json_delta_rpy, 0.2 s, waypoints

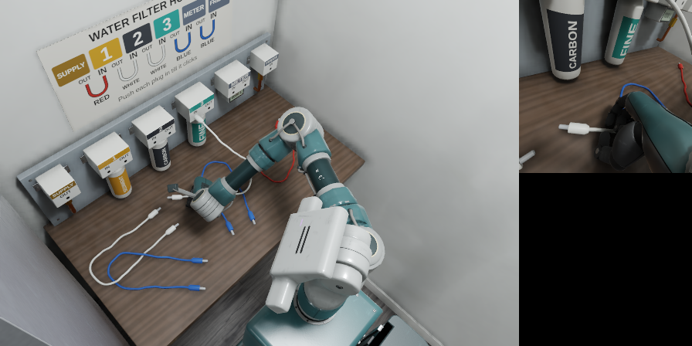R 570 -119 783, 32 21 -92, 55 -84 0, 3, tips 18 34 104, 19 61 104, 6 43 72, -10 40 64, -21 39 58. Base. Camera 29 258 1916, 34 -45 -83, -71 -70 9

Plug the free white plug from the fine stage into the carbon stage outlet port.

{"arm": {"position": {"x": 13.7, "y": 11.9, "z": 5.4}, "rotation": {"roll": 0.1, "pitch": -0.4, "yaw": 2.0}, "grip": 0.01, "thumb": {"thumb_x": -1.0, "thumb_y": -7.0, "thumb_z": 3.0}, "index": {"index_x": -2.0, "index_y": 6.0, "index_z": 4.0}, "middle": {"middle_x": 0.0, "middle_y": 0.0, "middle_z": 2.0}, "ring": {"ring_x": 0.0, "ring_y": 0.0, "ring_z": 2.0}, "little": {"little_x": 0.0, "little_y": 0.0, "little_z": 2.0}}}
